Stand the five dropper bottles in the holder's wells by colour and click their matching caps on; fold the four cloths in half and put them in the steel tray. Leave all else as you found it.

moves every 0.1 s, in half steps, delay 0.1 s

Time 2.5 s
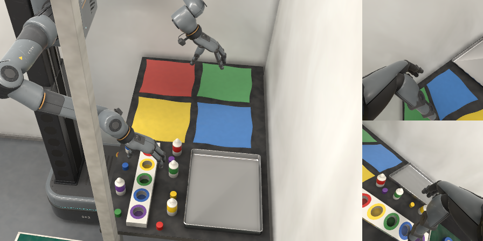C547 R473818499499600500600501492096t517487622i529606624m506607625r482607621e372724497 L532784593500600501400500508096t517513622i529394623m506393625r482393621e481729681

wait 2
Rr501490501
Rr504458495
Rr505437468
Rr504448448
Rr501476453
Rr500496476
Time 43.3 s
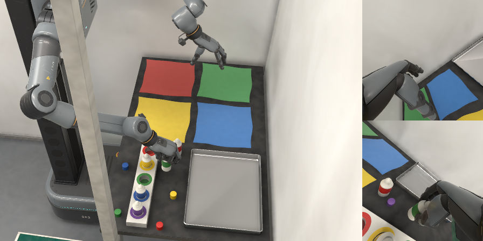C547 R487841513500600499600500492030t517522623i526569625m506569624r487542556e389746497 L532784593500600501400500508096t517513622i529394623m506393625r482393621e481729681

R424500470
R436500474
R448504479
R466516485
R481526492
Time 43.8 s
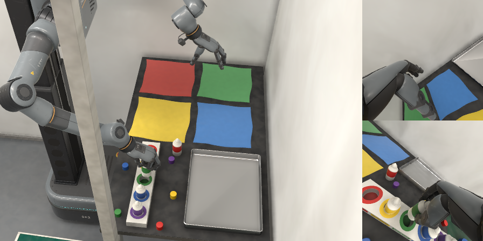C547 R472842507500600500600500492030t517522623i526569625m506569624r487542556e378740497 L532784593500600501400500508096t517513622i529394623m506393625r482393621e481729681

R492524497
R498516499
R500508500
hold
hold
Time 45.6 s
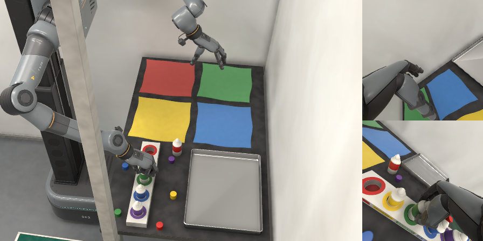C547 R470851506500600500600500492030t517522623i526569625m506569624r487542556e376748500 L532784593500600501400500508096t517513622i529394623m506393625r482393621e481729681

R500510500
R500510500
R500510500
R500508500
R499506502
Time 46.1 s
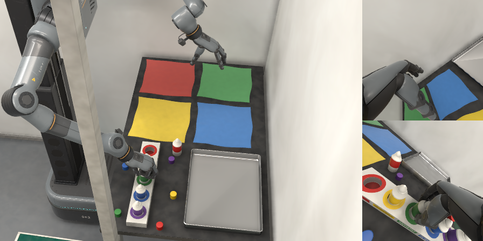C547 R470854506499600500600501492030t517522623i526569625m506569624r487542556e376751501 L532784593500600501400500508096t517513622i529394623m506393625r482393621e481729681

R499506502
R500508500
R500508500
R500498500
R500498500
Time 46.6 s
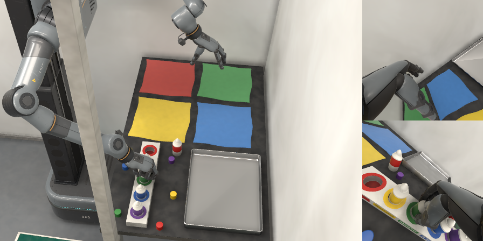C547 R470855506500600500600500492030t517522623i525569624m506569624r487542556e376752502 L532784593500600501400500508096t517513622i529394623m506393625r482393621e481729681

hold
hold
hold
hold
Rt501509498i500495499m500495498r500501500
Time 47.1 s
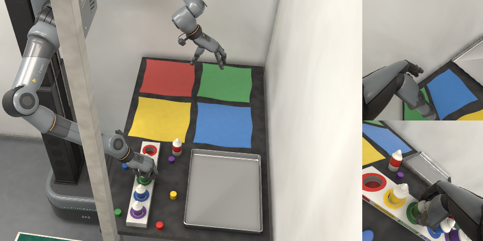C547 R470855506500600500600500492030t517522623i526569624m506569624r487542556e376752501 L532784593500600501400500508096t517513622i529394623m506393625r482393621e481729681

Rt500503500i500499500m500498500r500501500
Rt500499500i500501500m500501500r500499500
Rt500499500i500502500m500502500r500499500
Rt500499500i500502500m500502500
Rt500498500i500503500m500503500
Rt500494500i501507500m500507500r500500502
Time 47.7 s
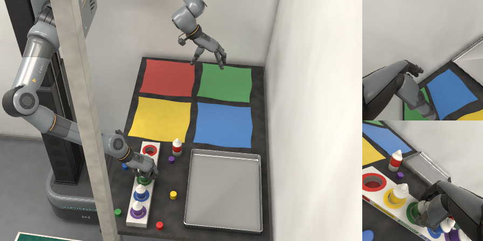C547 R470855506500600500600500492035t517519624i526571625m506571624r487542556e376752501 L532784593500600501400500508096t517513622i529394623m506393625r482393621e481729681

Rt500489500i501512500m500512500r500499505
Rt500491500r500500507
Rt500495500r500499506
Rr500499505
Ri500501500m500501500
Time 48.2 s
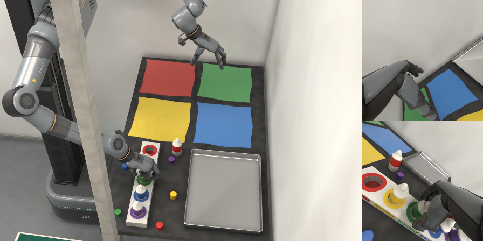C547 R470855506500600500600500492057t517510624i527583625m506583625r487541564e376752501 L532784593500600501400500508096t517513622i529394623m506393625r482393621e481729681

Rr500500502
hold
Rr500500501
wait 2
R500490500
R500478500
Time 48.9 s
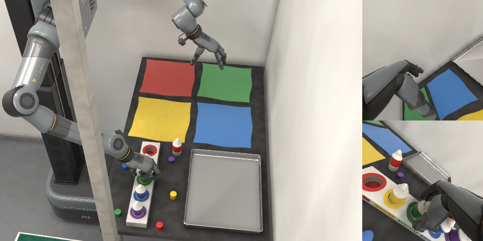C547 R470854506500600500600500492058t517509624i527584625m506584625r487540567e376751501 L532784593500600501400500508096t517513622i529394623m506393625r482393621e481729681

R498464499
R499450502
R500436503501500498500
R505426507
R522438530
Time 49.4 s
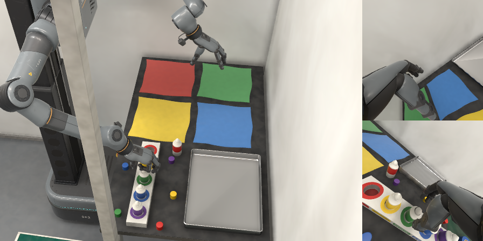C547 R470841506500600500600500492058t517509624i527584625m506584625r487540567e375742498 L532784593500600501400500508096t517513622i529394623m506393625r482393621e481729681

R540458552
R553478565
R558492572
R558498575
R557498573
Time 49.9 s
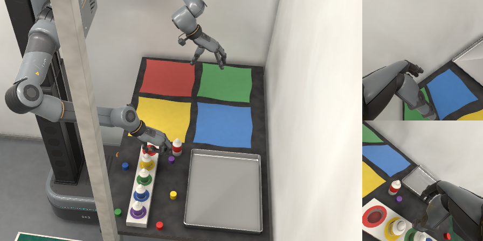C547 R483834522500600500600500492058t517509624i527584625m506584625r487540567e383741496 L532784593500600501400500508096t517513622i529394623m506393625r482393621e481729681

R557498573e552556516
R557500573
R556508571
R553522565
R535544543
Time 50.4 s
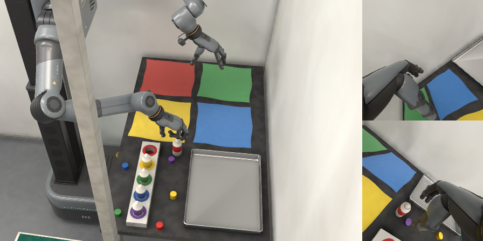C547 R500836544500600500600500492058t517509624i527584625m506584625r487540567e400761504 L532784593500600501400500508096t517513622i529394623m506393625r482393621e481729681

R515564520
R503568505
R498560499
R498550499
R500540500
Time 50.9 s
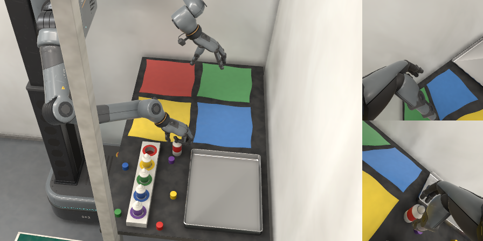C547 R502852546500600500600500492058t517509624i527584625m506584625r487540567e402772511 L532784593500600501400500508096t517513622i529394623m506393625r482393621e481729681

R500528500
R499516502e503504502
R497508500
R500502497
hold
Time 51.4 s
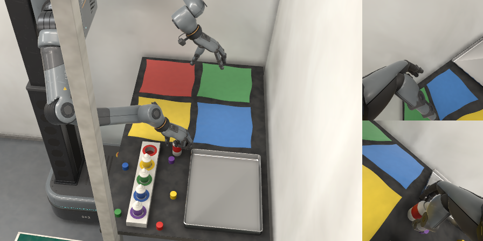C547 R502857546500600500600500492058t517509624i527584625m506584625r487540567e403773513 L532784593500600501400500508096t517513622i529394623m506393625r482393621e481729681

hold
Rt500503500i500497500m500497500
Rt500505500i500495500m500495500
Rm500495500
Rt500504500i500495500m500495500
Rt500504500i500495500m500495500
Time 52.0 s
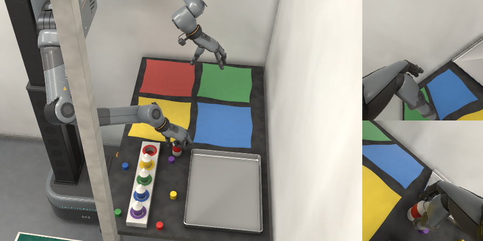C547 R502857546500600500600500492049t517514624i526579625m506579625r487540567e403773513 L532784593500600501400500508096t517513622i529394623m506393625r482393621e481729681

Rt500504500i500495500m500495500
Rt500504500i500495500m500495500
Rt500504500i500495500m500495500
Rt500504500i500495500m500495500
Rt500504500i500495500m500495500
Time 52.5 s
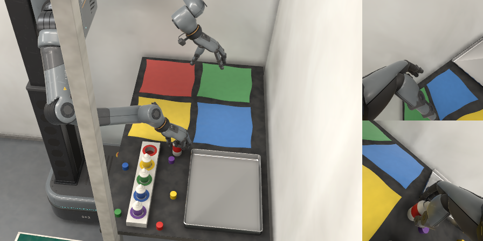C547 R502857546500600500600500492035t517519624i526571625m506571625r487540567e403773513 L532784593500600501400500508096t517513622i529394623m506393625r482393621e481729681

Rt500501500i500495500m500495500
Rt500502500i500499500m500499500
Rt501507499i500498499m500498499r500500499
Rt501513498i500497499m500497499r500500497
Rt501515497i500494499m500495498
Rr500500497
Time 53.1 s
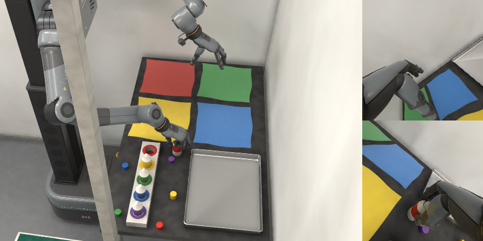C547 R502857546500600500600500492031t517521624i526569625m506569625r487540565e403773513 L532784593500600501400500508096t517513622i529394623m506393625r482393621e481729681

Rt501514497i499492498m500493497r500500497
Rr500500497
Rr500500497
R500498500
R499490502m500493498r500501497
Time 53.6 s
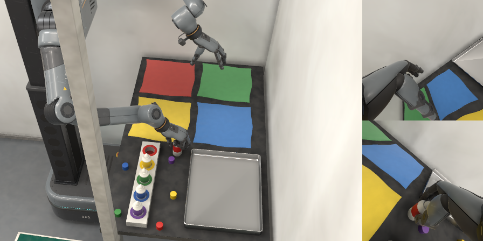C547 R502857546500600500600500492030t517522624i526569624m506568624r487540560e403773513 L532784593500600501400500508096t517513622i529394623m506393625r482393621e481729681

R499480502
R500466500
R497452500r500501498
R486442499
R468444498
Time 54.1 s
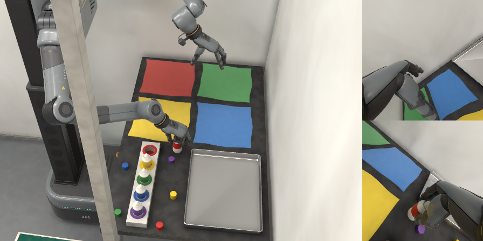C547 R502849546500600500600500492030t517522624i526569624m506568624r487541558e402770510 L532784593500600501400500508096t517513622i529394623m506393625r482393621e481729681

R445462495
R424486493e445466476
R418498491e441466481
R424500493
R434502493
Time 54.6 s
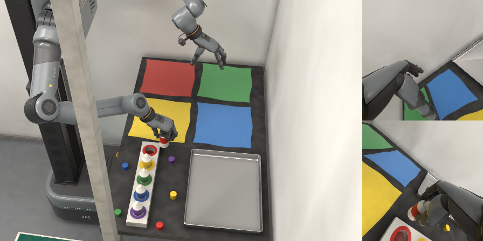C547 R484841544500600500600500492030t517522624i526569624m506568624r487542556e386759503 L532784593500600501400500508096t517513622i529394623m506393625r482393621e481729681

R445506495
R465516495
R483524499
R493524499
R498516499
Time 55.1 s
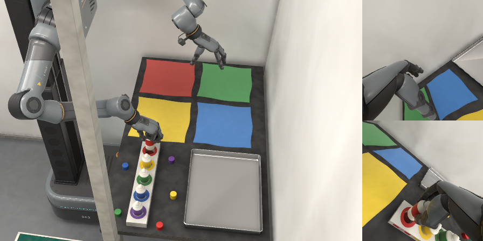C547 R474845543500600500600500492030t517522624i526569624m506568624r487542556e379759504 L532784593500600501400500508096t517513622i529394623m506393625r482393621e481729681

R500508500
hold
hold
hold
R500500500
R500504500
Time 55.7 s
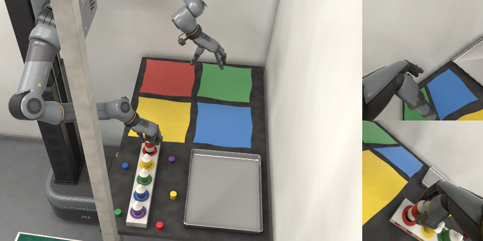C547 R474847543500600500600500492030t517522624i526569624m506568624r487542556e379760504 L532784593500600501400500508096t517513622i529394623m506393625r482393621e481729681

R499506502
R499508502
R500510500
R500510500
R500510500
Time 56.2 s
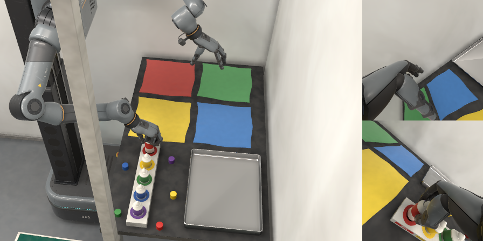C547 R474849543500600500600500492030t517522624i526569624m506568624r487542556e379761506 L532784593500600501400500508096t517513622i529394623m506393625r482393621e481729681

R502512501
R500510500
R500510500
R499510502
R499510502
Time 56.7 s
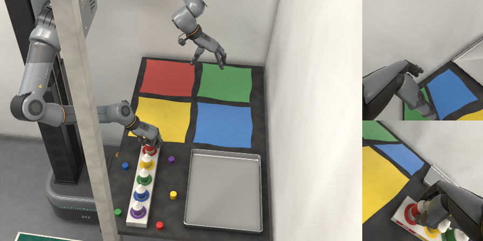C547 R474852543500600500600500492030t517522624i526569624m506568624r487542556e379764507 L532784593500600501400500508096t517513622i529394623m506393625r482393621e481729681

R500510500
R500508500
R500506500
R500506500
R500506500
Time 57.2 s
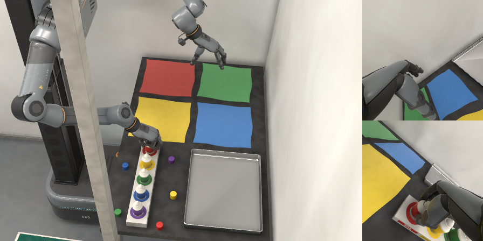C547 R474855543500600500600500492030t517522624i526569624m506568624r487542556e379765508 L532784593500600501400500508096t517513622i529394623m506393625r482393621e481729681

R500506500
R498508499
R500498500
hold
R500500500
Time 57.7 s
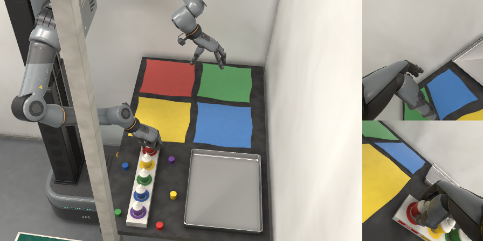C547 R474855544500600500600500492030t516521623i525569624m506568624r487542556e379765508 L532784593500600501400500508096t517513622i529394623m506393625r482393621e481729681

hold
hold
hold
R500500500t501507499i500496499m500497499
Rt500501500i500499500m500499500
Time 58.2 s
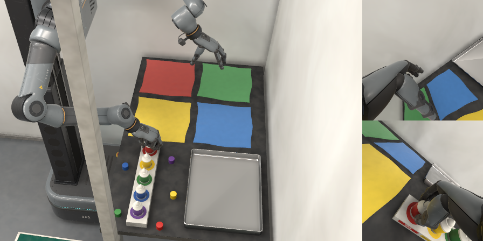C547 R474855543500600500600500492030t516521624i525569624m506568624r487542556e379765508 L532784593500600501400500508096t517513622i529394623m506393625r482393621e481729681

Rt500499500i500501500m500501500
Rt500499500i500502500m500502500
Rt500498500i500502500m500503500
Rt500498500i500503500m500503500
Rt500495500i501506500m500507500r500499504
Rt500498500r500498506
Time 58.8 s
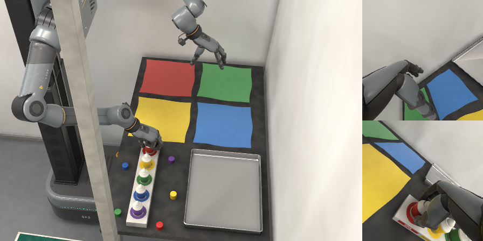C547 R474855543500600500600500492039t516517624i526573625m506573625r487542557e379765508 L532784593500600501400500508096t517513622i529394623m506393625r482393621e481729681

Rm500504500r500498506
Rr500499506
hold
Rr500501503
hold
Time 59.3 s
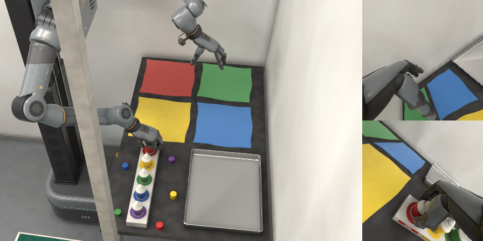C547 R474855543500600500600500492044t516516624i526577624m506577625r487540565e379765508 L532784593500600501400500508096t517513622i529394623m506393625r482393621e481729681

Rr500500501
hold
R498496499
R500488500
R500476500
R499462502
R500450500
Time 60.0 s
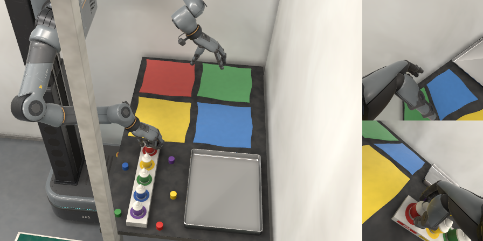C547 R474851543500600500600500492044t516516624i526577624m506577625r487540566e378762506 L532784593500600501400500508096t517513622i529394623m506393625r482393621e481729681

R500438500
R510436497499496502500
R523444493499490502500
R542462485500482500500
R556484478502474501500
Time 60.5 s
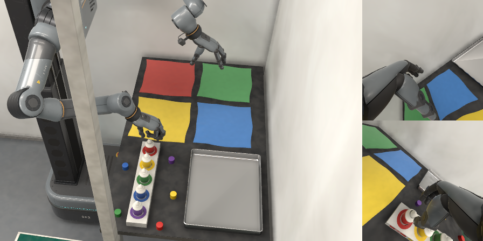C547 R477836542500600500600500497044t516516624i526577624m506577625r487540566e383751499 L532784593500600501400500508096t517513622i529394623m506393625r482393621e481729681

R564496474502472501500
R567500474500470500500
R559510478498474499500
R545528482500480500500
R529548490500488500500
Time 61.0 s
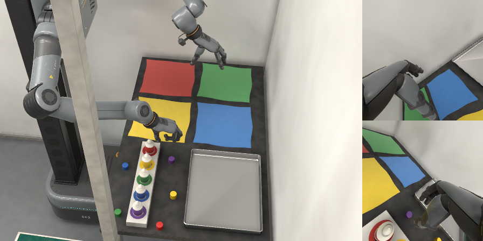C547 R494837535500600500597501523044t516516624i526577624m506577625r487540566e400747497 L532784593500600501400500507096t517513622i529394623m506393625r482393621e481729681

R512560494
R500564500
R497558500
R500546500
R500536500
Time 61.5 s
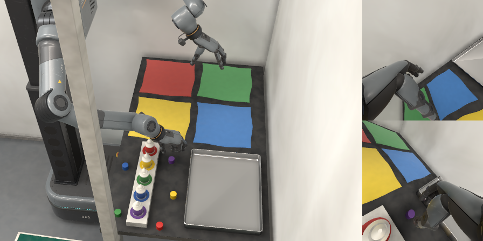C547 R496853534499600500596501526044t516516624i526577624m506577625r487540566e402758502 L532784593500600501400500508096t517513622i529394623m506393625r482393621e481729681

R500528500
R498520499500500500500
R499510502
R500504500
hold
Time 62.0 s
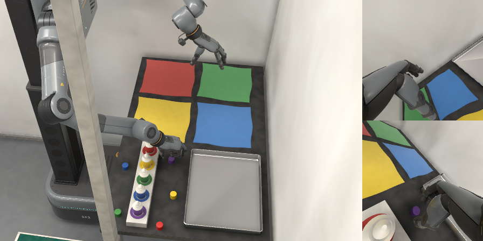C547 R496858534500600500596500526044t516516624i526577624m506577625r487540566e403761504 L532784593500600501400500508096t517513622i529394623m506393625r482393621e481729681

hold
hold
R499506502t501501500i500499500m500499500
R500516503t501505500i500498500m500498500
R499524504t500503500
R499526504i500499500
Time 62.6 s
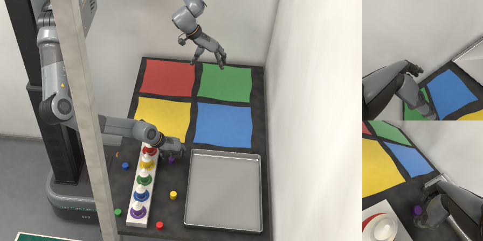C547 R496862535500600500596500527039t517519624i526575624m506575625r487540566e403764505 L532784593500600501400500508096t517513622i529394623m506393625r482393621e481729681

R498524503t500507499i500496500m500496499r500500499
R500516500t500501500i500499500m500499500r500500501
Rt501506499i500497500m500497500r500500499
R502500501t500498500i500500501m500500501r500500501
Ri500499500
Ri500501500
